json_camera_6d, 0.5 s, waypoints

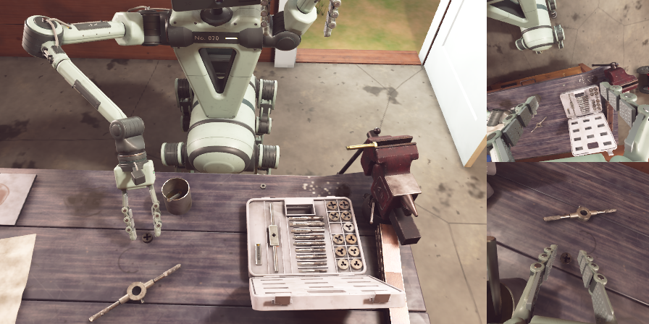R -236 161 976, 11 97 20, -98 14 -11, 44. L 113 -274 872, 0 63 78, 100 3 -1, 116. Camera 903, 0 -63 -78
{"right": {"position": [-0.236, 0.161, 0.976], "rotation": [0.135, 0.179, -0.975, -0.984, 0.137, -0.111], "gripper": 0.044}, "left": {"position": [0.113, -0.274, 0.872], "rotation": [0.028, -0.779, 0.626, 1.000, 0.025, -0.014], "gripper": 0.116}}

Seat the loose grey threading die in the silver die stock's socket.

{"right": {"position": [-0.235, 0.171, 0.989], "rotation": [0.135, 0.179, -0.974, -0.984, 0.137, -0.112], "gripper": 0.004}, "left": {"position": [0.114, -0.275, 0.872], "rotation": [0.028, -0.779, 0.626, 1.000, 0.025, -0.014], "gripper": 0.116}}
